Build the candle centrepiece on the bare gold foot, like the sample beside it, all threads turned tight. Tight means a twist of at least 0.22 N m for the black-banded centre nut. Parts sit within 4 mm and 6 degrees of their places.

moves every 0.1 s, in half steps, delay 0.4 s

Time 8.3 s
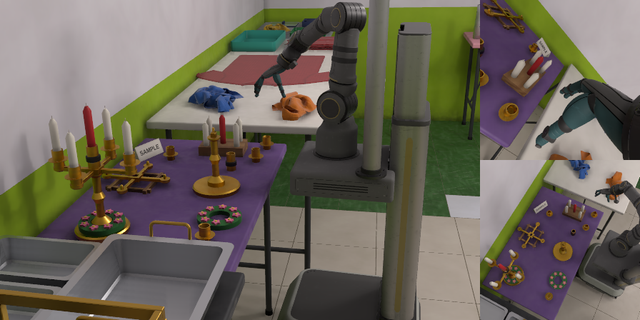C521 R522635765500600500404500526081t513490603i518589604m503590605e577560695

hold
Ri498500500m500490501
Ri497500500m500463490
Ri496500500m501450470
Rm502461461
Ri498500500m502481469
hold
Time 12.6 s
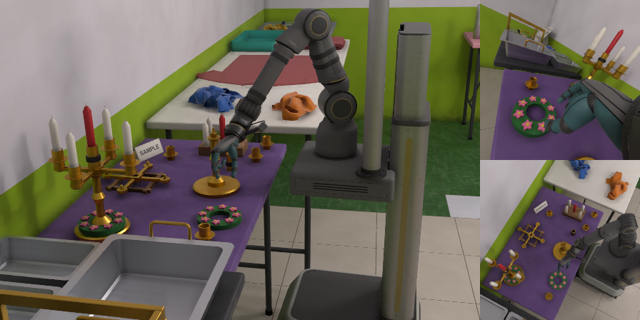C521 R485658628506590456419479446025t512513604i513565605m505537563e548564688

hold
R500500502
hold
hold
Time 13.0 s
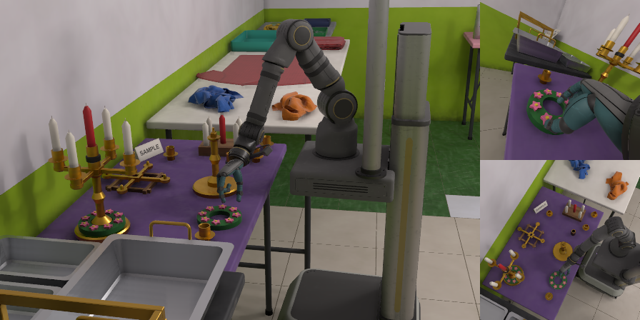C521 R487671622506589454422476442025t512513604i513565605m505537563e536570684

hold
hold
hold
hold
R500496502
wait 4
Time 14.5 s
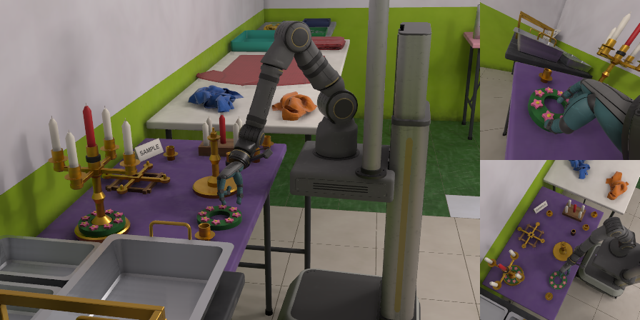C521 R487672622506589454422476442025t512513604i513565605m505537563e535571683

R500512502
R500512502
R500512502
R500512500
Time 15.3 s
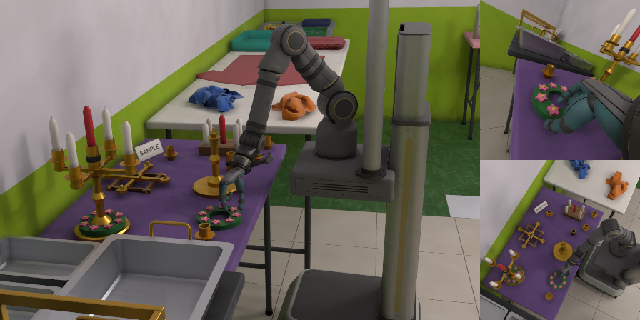C521 R488677622507589454422476442025t512513604i513565605m505537563e532573682

hold
hold
hold
hold
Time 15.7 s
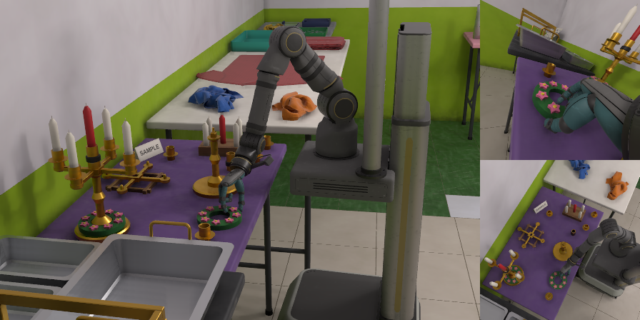C521 R488678622507589454422476442024t513514604i513565605m505537563e531574682

Rt500501500i500499500
R500498502
Rt500506500i500495500m500500499
Rt501511498i501489498m500500497
Rt501516497i502485497
Rt500499500i500501500m500500501
Rt499496501i499503501
Rt500502500i500497500m500500501
Rt500510498i501490498m500500497
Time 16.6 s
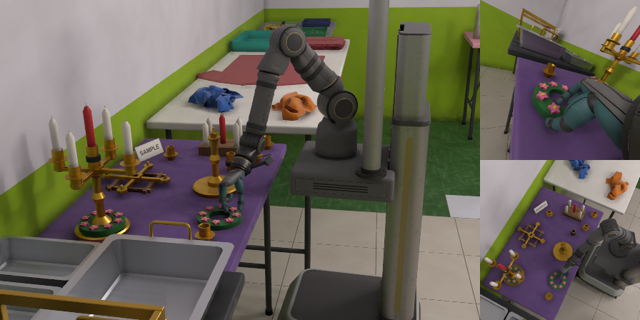C521 R488678622507589454422476442017t513518604i513560605m505537561e532574682

Rt501514497i502486497m500500497
Rt500511497i501489497m500500497
Rm500500497
Ri501488497
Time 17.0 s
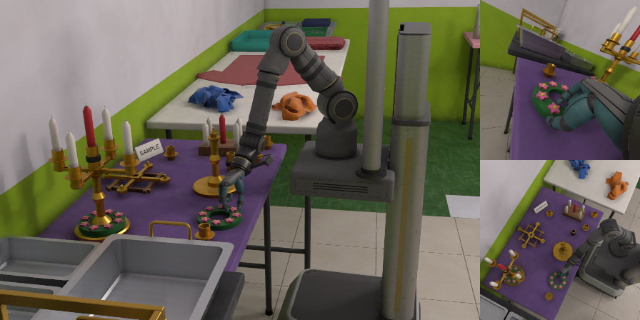C521 R488678622507589454422476442015t513520604i513559605m505537562e532574682

Rt501511498m500500497
hold
Rt501512497i501487496m500500498
Rt501513497i502486496m500500498
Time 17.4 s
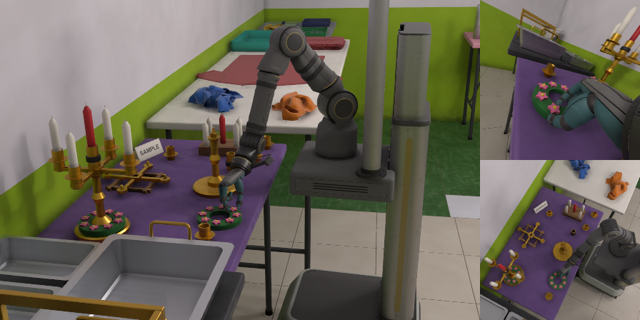C521 R488678622507589454423475442011t513523604i513556605m505537557e532574682

Ri502485495
R500498502t501514496m500501498
R499482504
R499458506500498500500
R495426519500492500500
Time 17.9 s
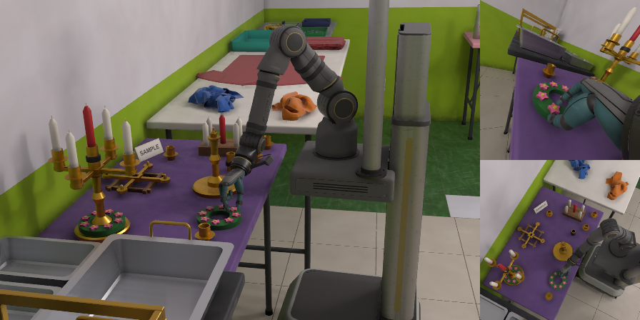C521 R488678622507589454423475442011t513523604i513556605m505537554e532574682

R491402535500482500500
R487386552500476500500
R487380561500472500500
R486376565500470500500
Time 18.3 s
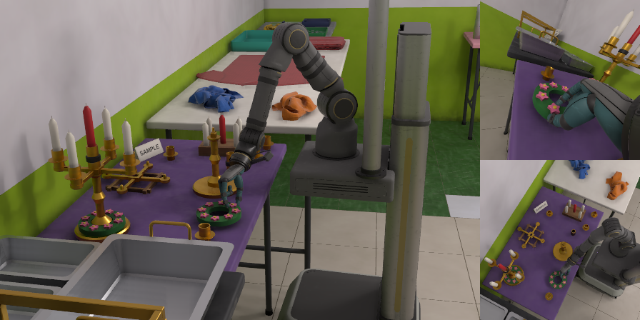C521 R488673623507589454423475441011t513523604i513556605m505538553e534572683

R488376565500468498500
R486378567500468498500
R484380572500466498500
R482388582499464498500
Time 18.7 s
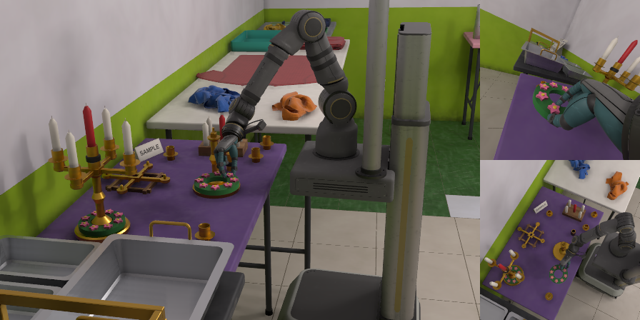C521 R486652632513589456433475430011t513523604i513556605m505538553e547564690

R479400596499462498500
R477430612498464500500
R474464623500466500500
R474498623498470500500
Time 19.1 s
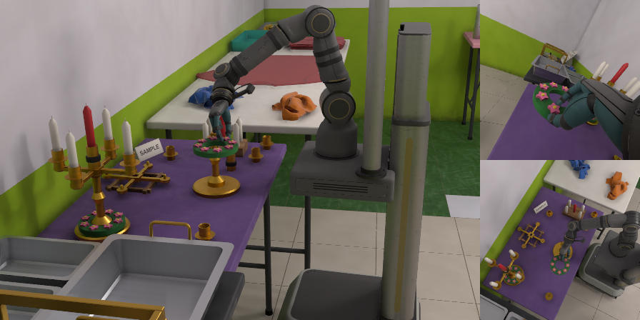C521 R484630644522589460448476418011t513523604i513556605m505538553e554562692

R476520614499472498500
R483534584499480498500
R490538551500488500500
R497528522
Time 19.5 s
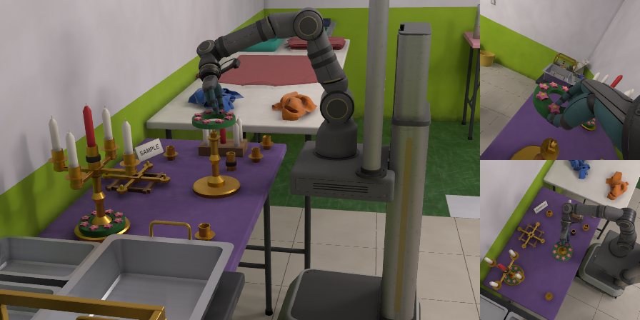C521 R480618665530589466468476409011t513523604i513556605m505538553e548564696

hold
hold
R500500502t500513496
hold
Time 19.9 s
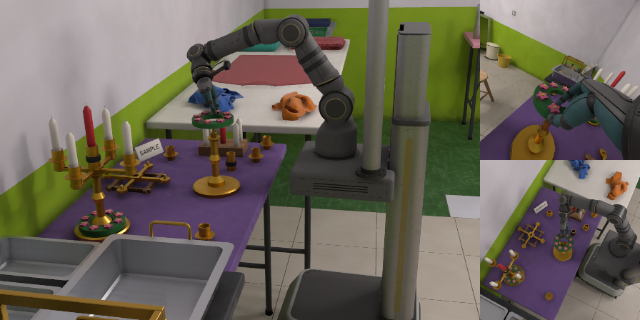C521 R477624679535589469478476406011t513523604i513556605m505538553e537569701

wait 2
R500516502496500501500
R499536504494500501500
R499562504
R500576502
R500588500
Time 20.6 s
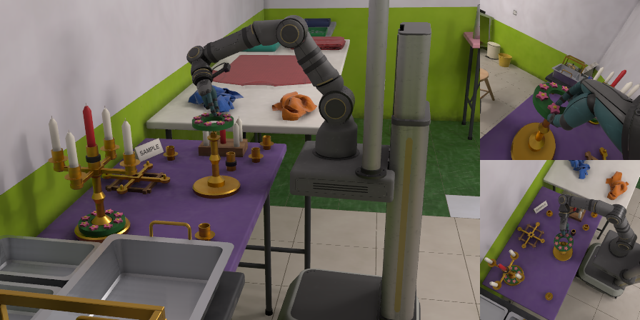C521 R477625680535589469478476405011t513523604i513556605m505538553e536570702

R502592500
R501594502
R500594502e464532504
R500590500
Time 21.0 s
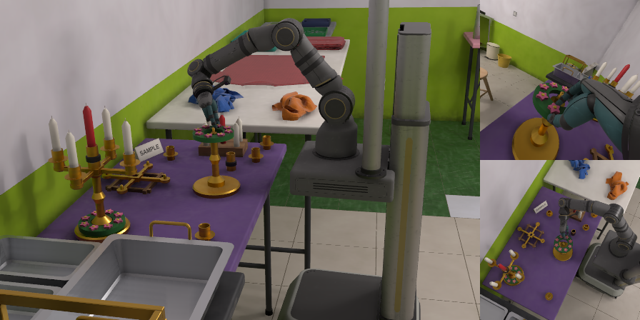C521 R477637680535588467478473406011t513523604i513556605m505538553e533572703

R500584498
R500572498
R499560498t499513496i503484495
R499548498
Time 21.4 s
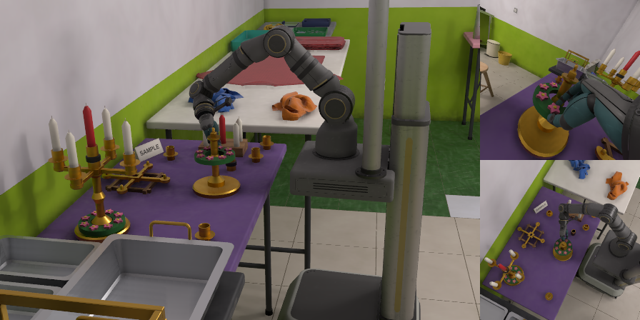C521 R477655680535588467478473406011t513523604i513556605m505538553e527578705

R498538500
R500522500
hold
hold
